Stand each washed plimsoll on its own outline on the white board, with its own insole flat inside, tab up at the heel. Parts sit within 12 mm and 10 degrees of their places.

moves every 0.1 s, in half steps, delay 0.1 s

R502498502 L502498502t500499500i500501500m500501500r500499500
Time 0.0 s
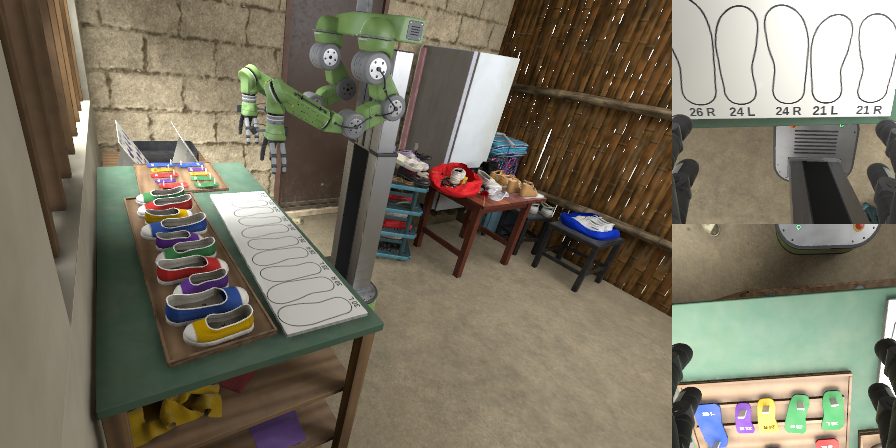C526 R415608663500600500544500410126t518426647i518574647m482574647r482426647e480569696 L455608578500600500456500590126t518574647i518426647m482426647r482574647e522568608

R500498500t500506500i500494500m500494500r500506500 L502498498500498500500t500494500i500506500m500506500r500494500
R498500500500502500500t500512500i500489500m500489500r500511500 L502500489500494500500t500488500i500512500m500512500r500488500
R494502499500504500500t500511500i500489500m500489500r500511500 L504500481500490500500t500489500i500512500m500512500r500488500
R488502500498504500500t500509499i500490499m500490499r500510499 L507498474500488500500t500491500i500511500m500511500r500489500
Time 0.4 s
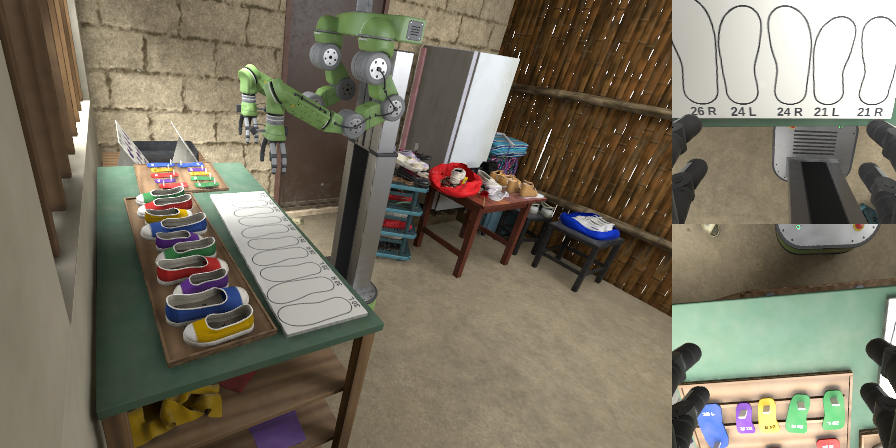C526 R414608663500600500544500410114t518435647i518565647m482565647r482435647e480569696 L455608577500600500453500588114t518565647i518435647m482435647r482565647e522568607

R486502501498504500500t500506500i500489500m500489500r500511500 L511498463500484500500t500494500i500511500m500511500r500489500
R484502499500506500500t500505500i500489500m500489500r500511500 L517500450500478500500t500495500i500511500m500511500r500489500
R479502498500508500500t500505500i500488500m500488500r500512500 L523500441498474500500t500495500i500511500m500511500r500489500
R471502499498510502500t500507500i500489500m500489500r500511500 L526500436498472500500t500493500i500511500m500511500r500489500
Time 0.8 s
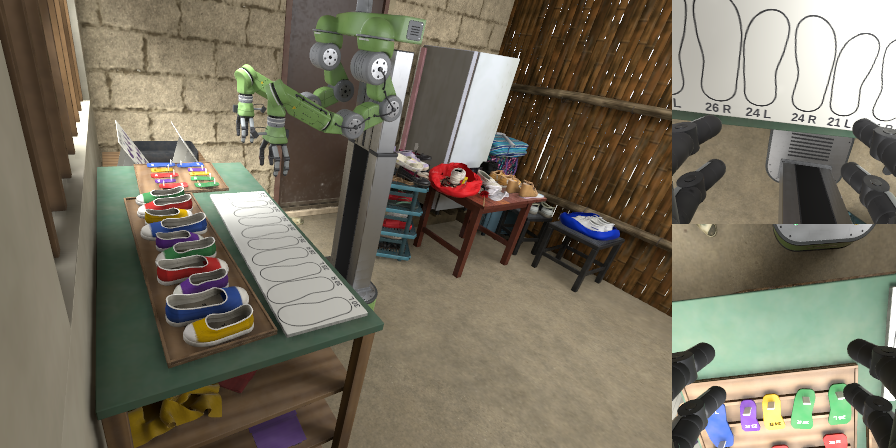C526 R410609663501600499539499408090t518444647i518550647m482550647r482450647e476569694 L458608566500600500439500579089t518556647i518450647m482450647r482550647e521568605

R465504499498510502500t500508500i500489500m500489500r500511500 L530500431500470500500t500492500i500511500m500511500r500489500
R461506497498510500500t500508500i500488500m500488500r500512500 L533498428500468500500t500491500i500512500m500512500r500488500
R459506498498512500500t500508500i500488500m500488500r500512500 L537498430498466500500t500491500i500512500m500512500r500488500
R457506498498514502500t500509500i500488500m500488500r500512500 L540500431498466500500t500491500i500512500m500512500r500488500
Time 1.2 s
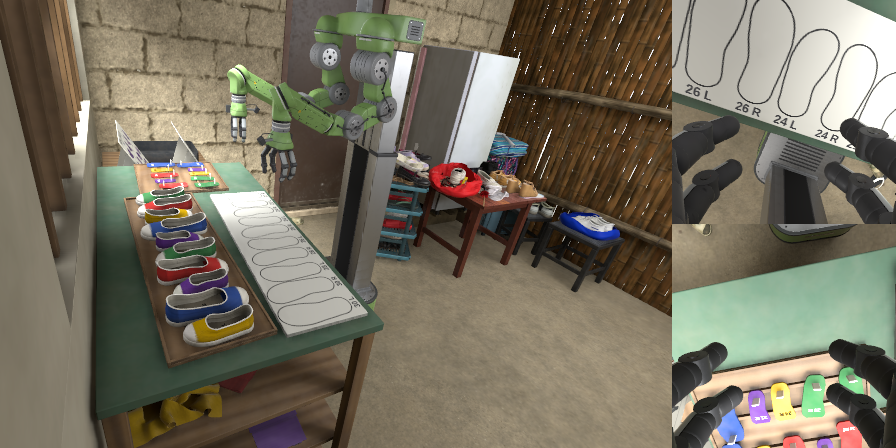C526 R401610662500600498531498405066t518454647i518537647m482537647r482463647e469571692 L465608550500600501422499563065t518545647i518464647m482464647r482536647e519568600

R457506498496514503500t500509500i500488500m500488500r500512500 L544498434498468498500t500492500i500512500m500512500r500488500
R455506498496514503500t500511500i500488500m500488500r500512500 L547498438498468498500t500489500i500513500m500513500r500487500
R453506499498514502500t500512500i500487500m500487500r500513500 L550498442498466500500t500488500i500513500m500513500r500487500
R453506497498514500500t500512500i500488500m500488500r500512500 L554498443500466500500t500488500i500511500m500511500r500489500
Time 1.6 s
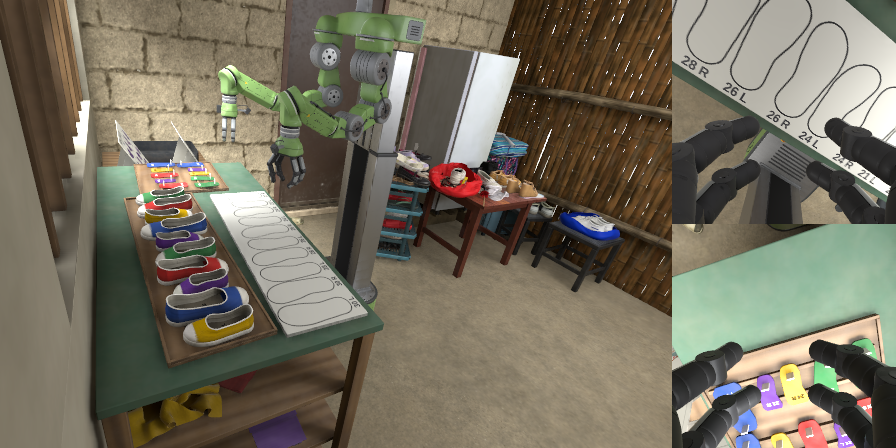C526 R391612661499600497521497402039t518467647i518523647m482523647r482478647e460572690 L475608536500600500409500541038t518532647i518478647m482478647r482522647e520568595

R453506497498514502500t500512500i500494500m500494500r500506500 L557500446500468498500t500487500i500506500m500506500r500494500
R455506498496514503500t500513500i500496500m500496500r500504500 L562500451498468498500t500487500i500504500m500504500r500496500
R455506498496514503500t500504500i500497499m500497499r500503499 L565498455498466500500t500496499i500507498m500507498r500493498e513496485
R455506498496514503500t500507497i500486495m500486495r500514495 L568498461500466500500t500489495i500519492m500519492r500481492
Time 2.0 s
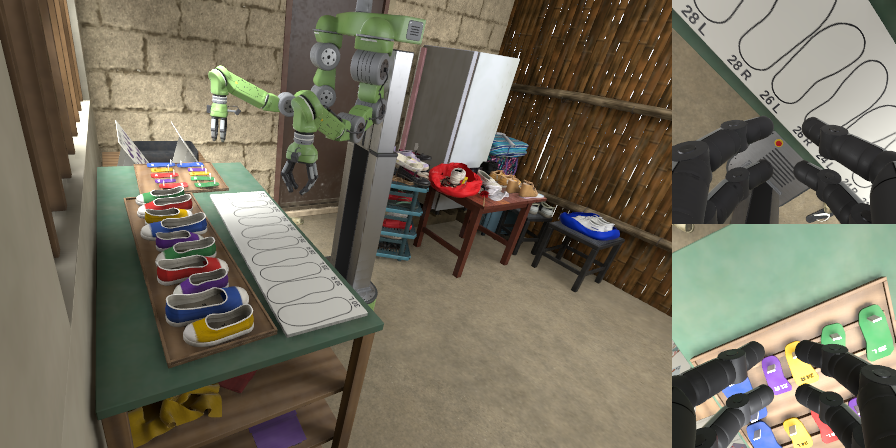C526 R380614660498600495511495401018t518481647i518515647m482515647r482485647e452572688 L487608525500600500402500517016t518518647i518486647m482486647r482514647e522568591

R453506499498514502500t500503500i500499500m500499500r500501500 L571498466500468498500t500497499i500502499m500502499r500498499
R453506499498514502500t500506498i500495498m500495498r500505498 L574498472498468498500t500491498i500507497m500507497r500493497
R453508499498514502500t500511497i500489495m500489495r500511495 L575498475498466500500t500503503i500490504m500492503r500508503
R453508499496516503500t500499501i500503501m500503501r500497501 L575498479500466500500t500502502
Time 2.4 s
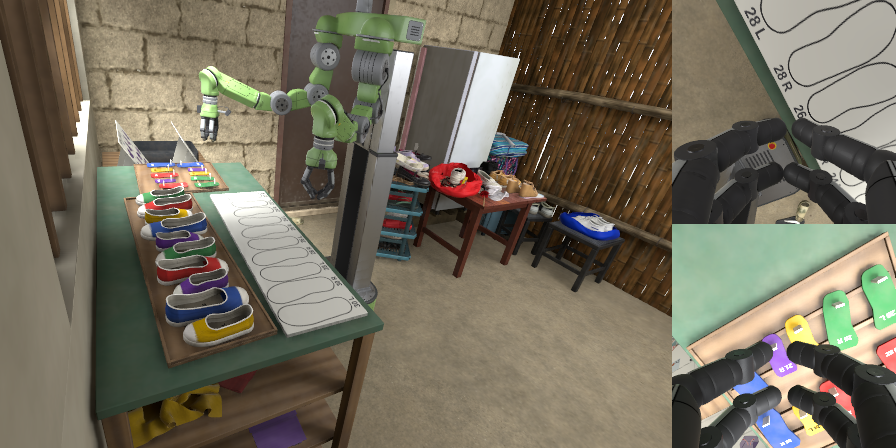C526 R371615660497600494502494400007t518486645i518509645m482509645r482491645e445571687 L501608519500600500400500496001t518511645i518494643m482493644r482507644e525568589

R453506499496514503500t500497502i500508503m500507503r500493503 L577500485500468498500
R455506498498514502500 L579500489500468498500
R459506498498514502500 L580498493500468498500
R461504497499512504500 L581498497500466500500
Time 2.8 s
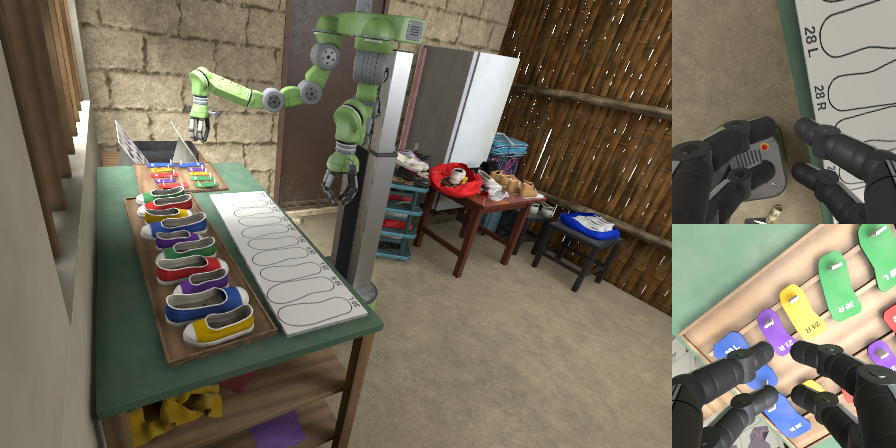C526 R361617659496600494491493401012t518486646i518513646m482513647r482487647e437569685 L518608515500600500404500471012t518515647i518486647m482486647r482514647e529568588

R461504499499510504500m500501500r500499500 L580500501500466500500
R463504499498510502500 L576500506500468498500
R469504500498510502500 L573500508500472498500
R478502500498508502500 L567498508500474498500
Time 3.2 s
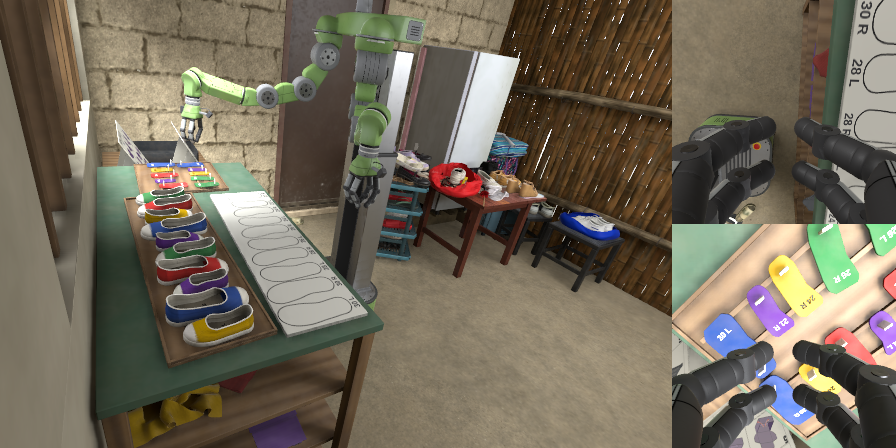C526 R352618658494600493483492402013t518485646i518514647m482514647r482486647e430565684 L534608516500600500414500449012t518515647i518486647m482486647r482514647e533569589

R484502501498506502500 L556498507500478498500
R486500501498504502500 L544498508500482500500
R490502500498504500500 L530500507500486500500
R492500502 L519500504500490498500
